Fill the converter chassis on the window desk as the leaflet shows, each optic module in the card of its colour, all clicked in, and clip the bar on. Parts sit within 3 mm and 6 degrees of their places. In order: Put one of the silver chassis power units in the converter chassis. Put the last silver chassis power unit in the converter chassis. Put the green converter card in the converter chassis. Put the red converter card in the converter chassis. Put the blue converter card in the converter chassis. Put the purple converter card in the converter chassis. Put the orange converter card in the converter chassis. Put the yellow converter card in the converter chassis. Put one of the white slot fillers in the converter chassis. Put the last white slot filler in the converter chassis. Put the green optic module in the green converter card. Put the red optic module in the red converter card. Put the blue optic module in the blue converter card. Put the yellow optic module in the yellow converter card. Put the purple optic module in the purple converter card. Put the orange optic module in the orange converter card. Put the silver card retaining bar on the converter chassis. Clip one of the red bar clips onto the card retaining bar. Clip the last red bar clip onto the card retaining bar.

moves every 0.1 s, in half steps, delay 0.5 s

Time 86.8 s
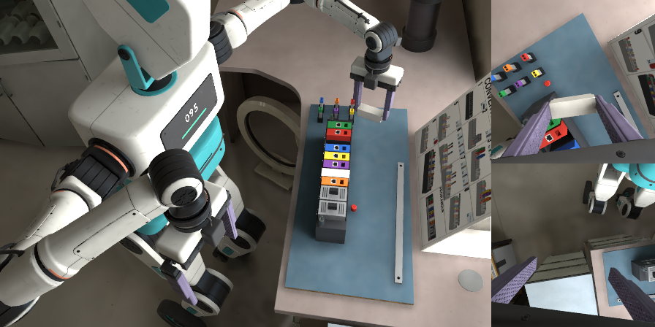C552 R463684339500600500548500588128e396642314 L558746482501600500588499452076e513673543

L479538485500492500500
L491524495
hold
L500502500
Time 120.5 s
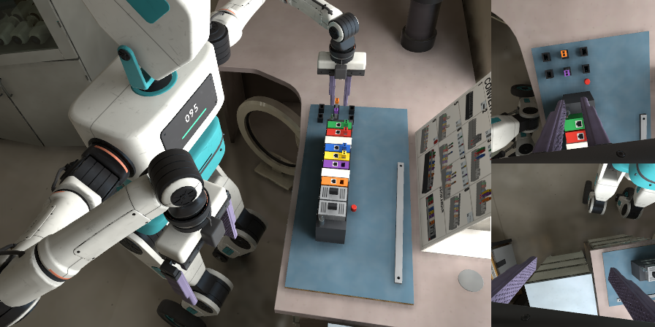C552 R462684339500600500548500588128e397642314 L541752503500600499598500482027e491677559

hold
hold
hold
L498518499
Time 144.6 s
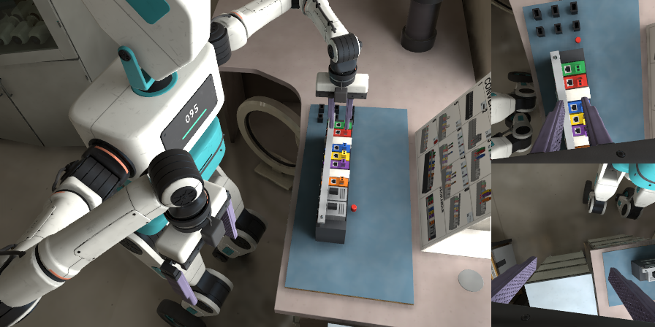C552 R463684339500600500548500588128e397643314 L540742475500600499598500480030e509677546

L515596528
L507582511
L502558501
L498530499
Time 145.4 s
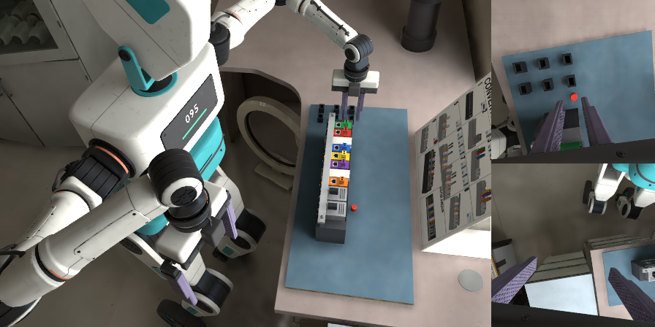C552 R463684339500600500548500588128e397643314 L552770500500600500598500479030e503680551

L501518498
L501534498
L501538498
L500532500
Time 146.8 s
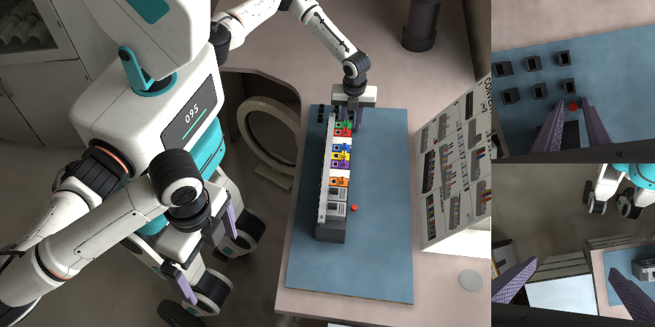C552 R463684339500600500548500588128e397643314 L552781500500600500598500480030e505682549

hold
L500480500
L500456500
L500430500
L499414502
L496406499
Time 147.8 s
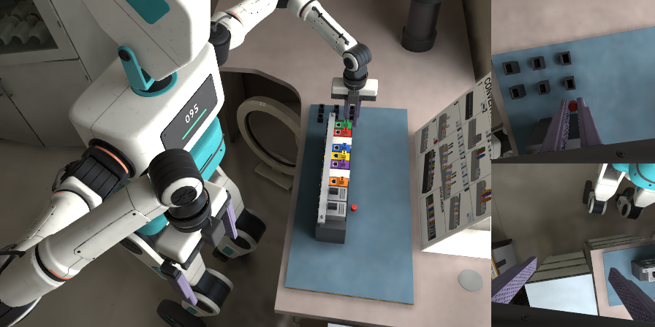C552 R463684339500600500548500588128e397643314 L552769499501600500598499480015e502680552

L439486470
L453508479
L472522487
L488518495499498502500
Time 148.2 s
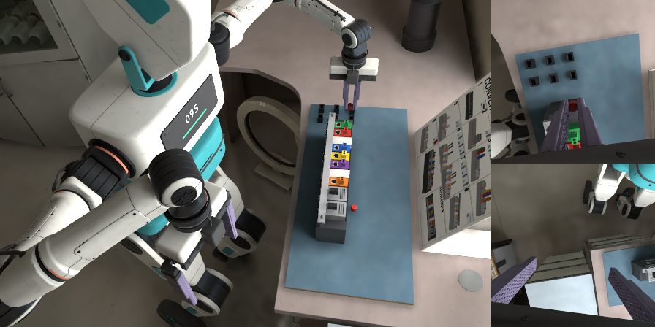C552 R463684339500600500548500588128e397643314 L547750497501600500598499480015e498677555

L497506497
hold
hold
L502506501
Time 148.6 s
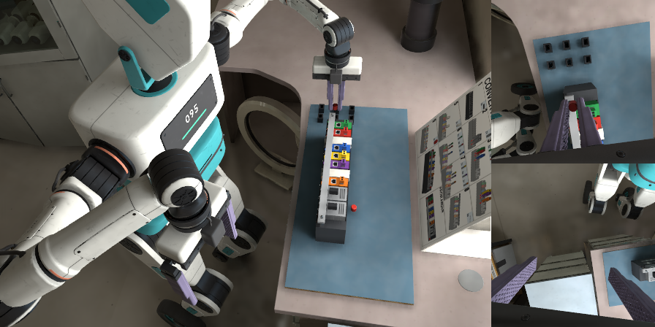C552 R462684339500600500548500588128e397643314 L536748492501600500598499481015e496677556

L502514501
L501516498
L501514498
L500508500
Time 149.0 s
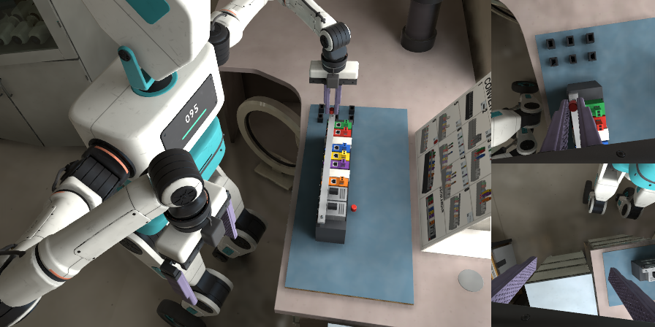C552 R463684339500600500548500588128e397643314 L535750492500600499598500482015e496677556

hold
hold
L500514500
L500524500
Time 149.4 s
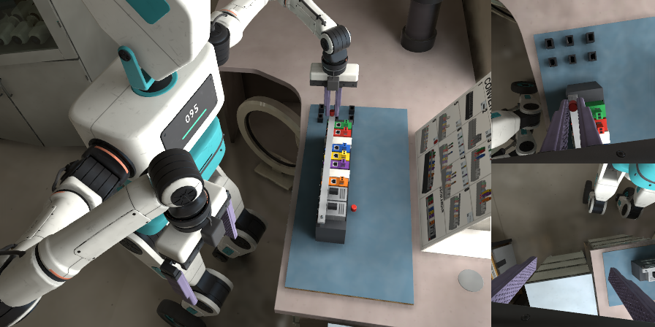C552 R463684339500600500548500588128e397643314 L535753492500600499598500482015e496677556

L500522500
hold
hold
hold
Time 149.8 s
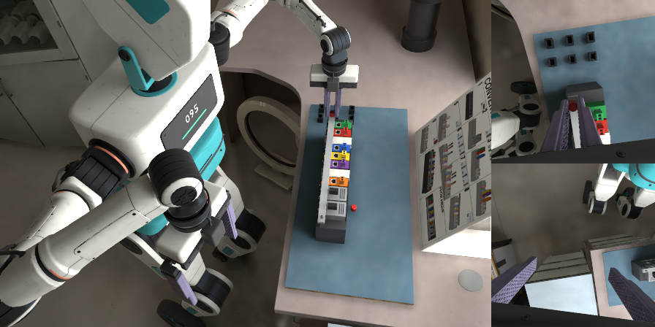C552 R463684339500600500548500588128e397643314 L535754492500600499598500482015e496677556

L500508500
L500502500500500500513
hold
L500500500
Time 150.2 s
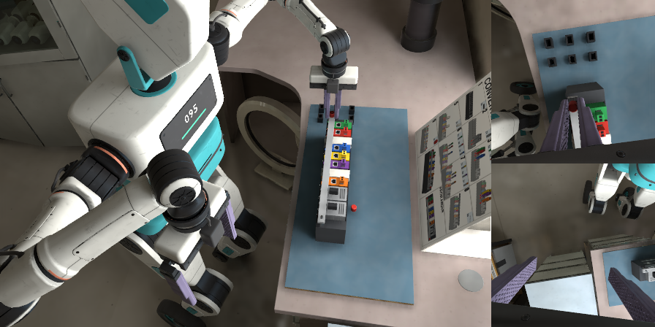C552 R462684339500600500548500588128e397643314 L535755492500600499598499482015e497677556

hold
hold
hold
L501480496500504500500
L502460486500510500503
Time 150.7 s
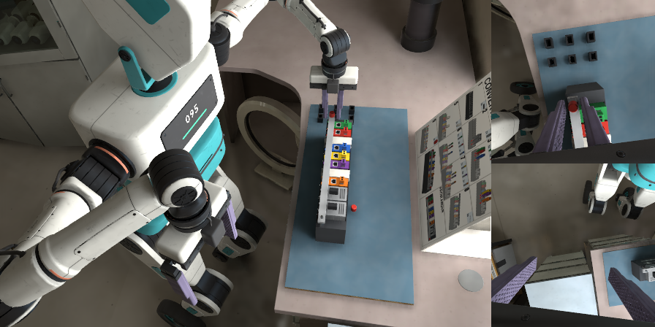C552 R463684339500600500548500588128e397643314 L535755492500600500598500482028e496678556

L505450460500526500500
L510448435500542500500
L511456418502554501500
L512466408502562501500
L511478405500566500500
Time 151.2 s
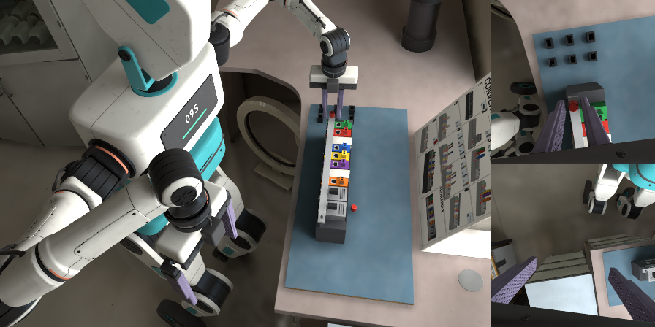C552 R463684339500600500548500588128e397643314 L535753491500600499598500481028e496677556

L513486404498566499500e564502423
L514494402498566499500e559496417
L514500402501566498500
L513510404501566498500
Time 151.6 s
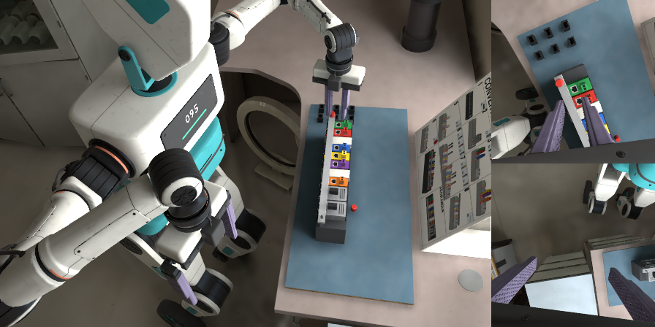C552 R463684339500600500548500588128e397643314 L537741476500600500586500448031e512679544

L513520404498566499500
L512536408497562500500
L511550415498556499500
L509568430498548499500
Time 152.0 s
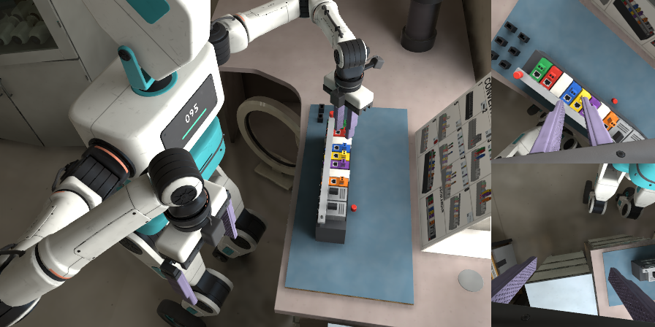C552 R463684339500600500548500588128e397643314 L540739455500600500549500413031e525679525

L507582448498536499500
L505594473498520499500
L503596490498508499500e496534489
L501578498
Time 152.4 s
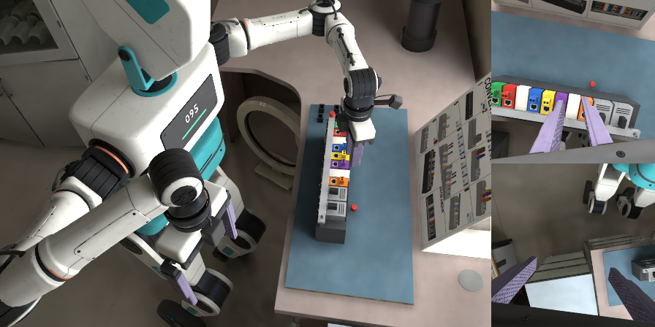C552 R463684339500600500548500588128e397643314 L543744434500600501503501400031e532683505

L502554501
L500528503
L499510502
hold
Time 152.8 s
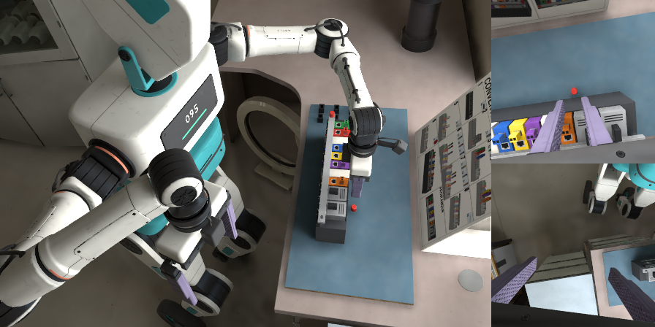C552 R463684339500600500548500588128e397643314 L544760424500600501480501402031e532689498

hold
L502518501
L502534501
L500540500
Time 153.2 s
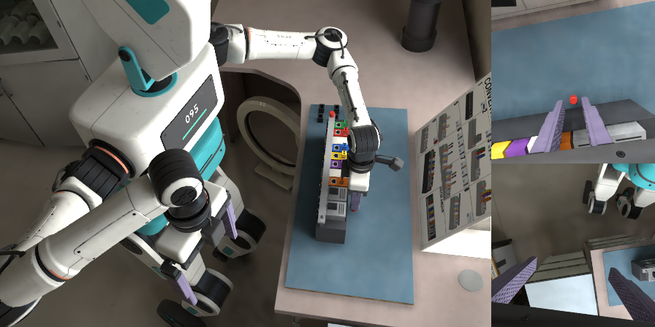C552 R463684339500600500548500588128e397643314 L544773424500600501479501402031e532694497

L500532500
L499520502
L500506500
hold
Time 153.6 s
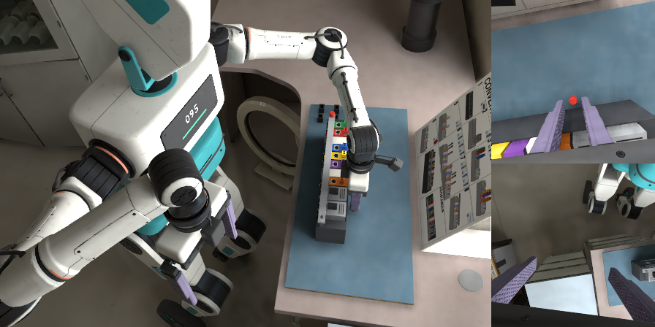C552 R462684339500600500548500588128e397643314 L544774424500600500479500402031e532695497

L501500498500500500469
L500500500
hold
hold
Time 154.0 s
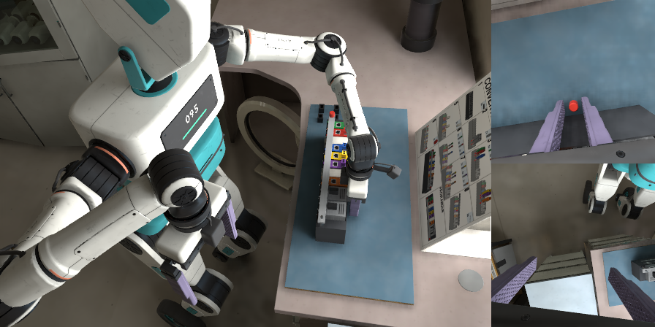C552 R463684339500600500548500588128e397643314 L544781424500600500479500402031e531698496

hold
hold
hold
hold
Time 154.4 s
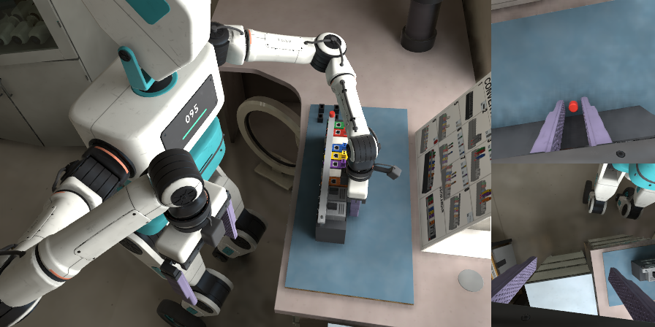C552 R463684339500600500548500588128e397643314 L544781424500600500479500402015e531698496

L500476500
L500450500
L500422500
L498406499
L492398494e508452499
L483400486
L465412470
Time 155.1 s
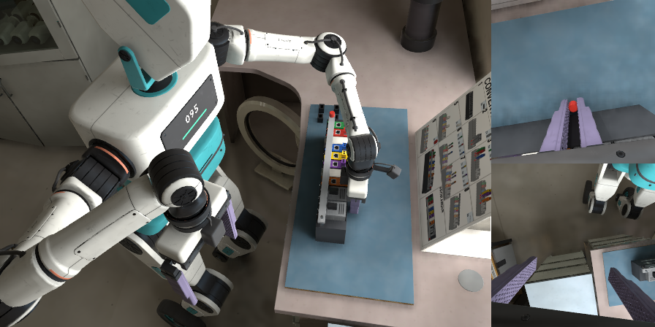C552 R463684339500600500548500588128e397643314 L544779424500600500479500402015e531697497

L446428455500498500500
L433450444
L426474438502498501500
L431502439500498503500
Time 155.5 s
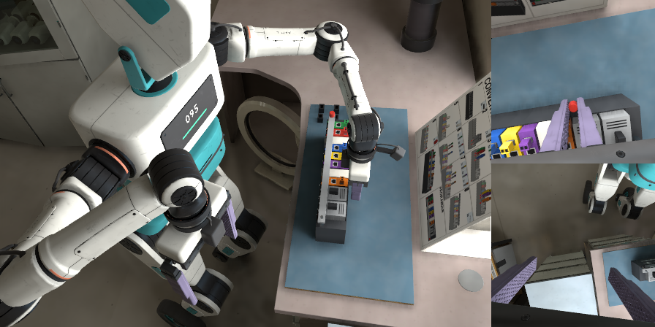C552 R463684339500600500548500588128e397643314 L543757423501600500479500402015e533686497

L438522446499498502500e494508445
L459536465e494514464
L479540482e496518483
L492526494
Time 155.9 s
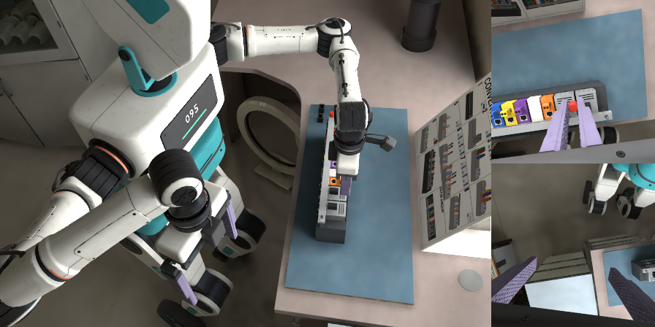C552 R463684339500600500548500588128e397643314 L533743415501600500480500402015e534682490

hold
L502500501
hold
hold
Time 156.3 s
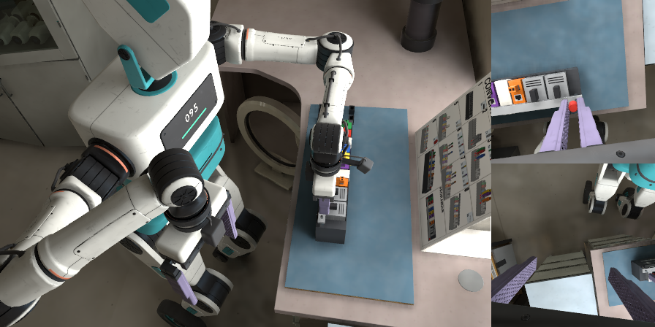C552 R462684339500600500548500588128e397642314 L519748403500600501481501402015e532685477

L500500500
L500504500
L500510500
L500514500
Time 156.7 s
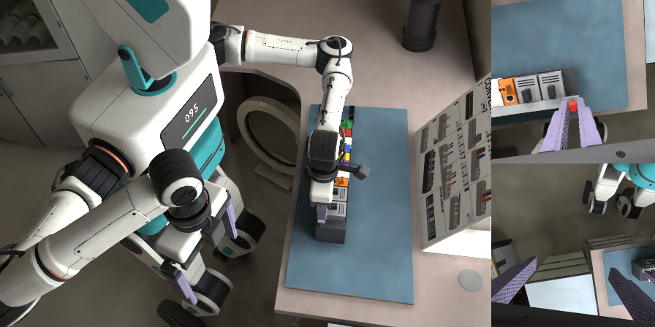C552 R463684339500600500548500588128e397642314 L519750403500600500481500402015e532686477

L500514500
L500512500
hold
hold
hold
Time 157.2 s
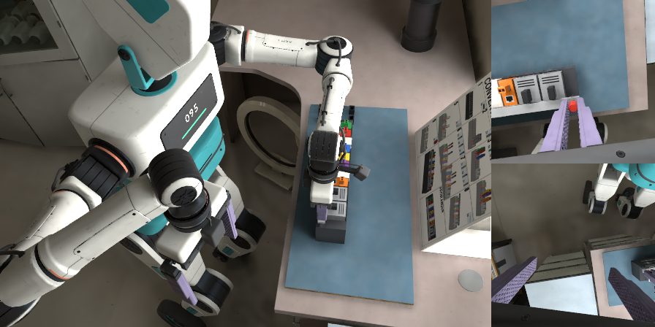C552 R463684339500600500548500588128e397642314 L519751403500600500481500402015e532687477

L500512500
L500524500
L500522500
hold
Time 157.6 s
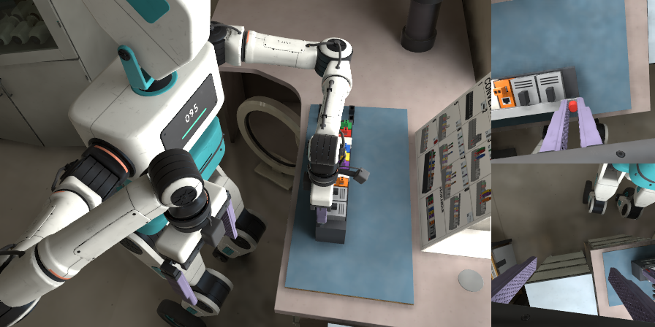C552 R463684339500600500548500588128e397642314 L519753403500600500481500402015e532687477

hold
hold
L500510500
L500502500500500500513
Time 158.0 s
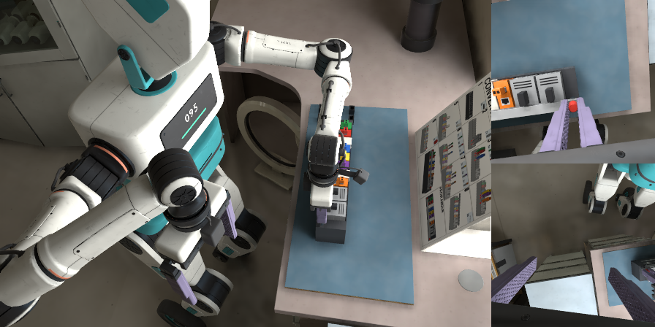C552 R462684339500600500548500588128e397642314 L519754403500600500481500402015e532688477

hold
hold
hold
hold
L500500500
